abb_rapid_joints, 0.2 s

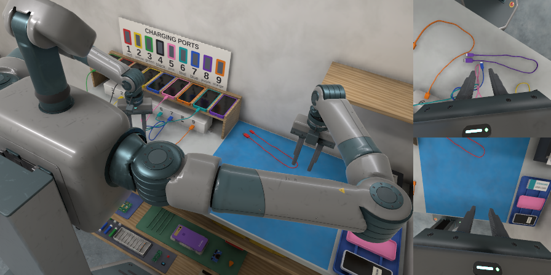R joints 97 77 -92 111 93 -93 35, 499 -489 1098, 0 0 -100, -1 -100 0, 40. L joints 86 38 -109 122 76 -74 -58, 480 162 927, -1 0 -100, -59 80 1, 40. Torso joints 809. Base. Camera -280 -501 1839, 66 31 -68, 47 -88 6
T_ROB_R: MoveAbsJ [96.5,76.8,-92.3,111.0,92.6,-93.3,34.6], vmax, fine, tool0;
T_ROB_R: g_MoveTo 39.8;
T_ROB_L: MoveAbsJ [85.8,38.3,-108.5,121.7,75.8,-74.0,-57.7], vmax, fine, tool0;
T_ROB_L: g_MoveTo 39.8;
Set_torso [809.2];
Set_base [0.0,0.0,0.0];

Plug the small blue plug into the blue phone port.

T_ROB_L: MoveAbsJ [84.0,38.0,-109.2,120.7,73.6,-73.1,-57.3], vmax, fine, tool0;
